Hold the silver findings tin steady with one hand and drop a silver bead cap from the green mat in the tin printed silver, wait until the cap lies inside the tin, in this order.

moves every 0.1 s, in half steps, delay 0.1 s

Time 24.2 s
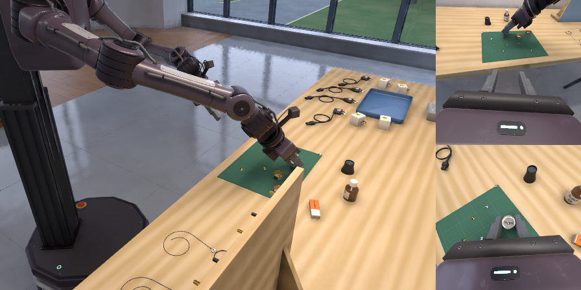C531 R555647462562573529543500409029e440567440 L503634510558550436426500433045e413608614

R496514500
R497506502
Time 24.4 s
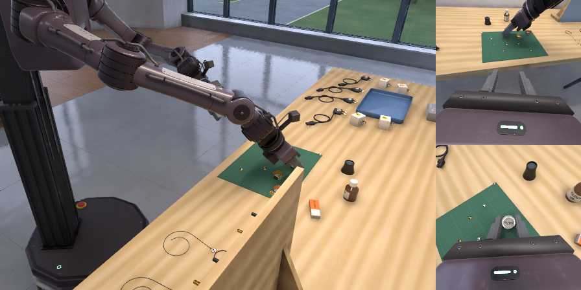C531 R555649462562573529542500409029e441568442 L503634510558550436426500433045e413608614

hold
hold
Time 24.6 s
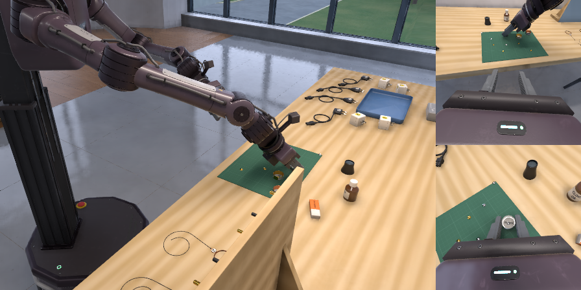C531 R555650462562573529543500410029e441569443 L503634510558550436426500433045e413608614

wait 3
R494498502
hold
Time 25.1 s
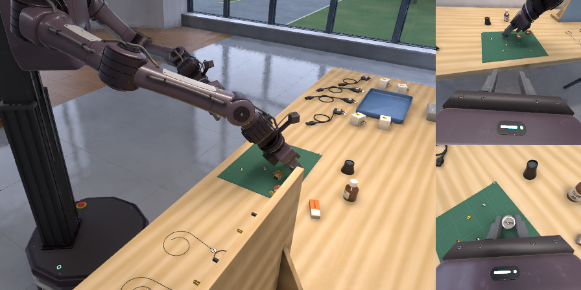C531 R555650462562573529543500410029e441569443 L503634510558550436426500433045e413608614

hold
hold
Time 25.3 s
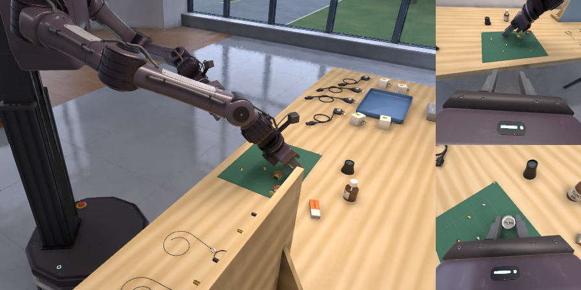C531 R555650462562573529542500409029e441569442 L503634510558550436426500433045e413608614

R497498502500500500516
hold
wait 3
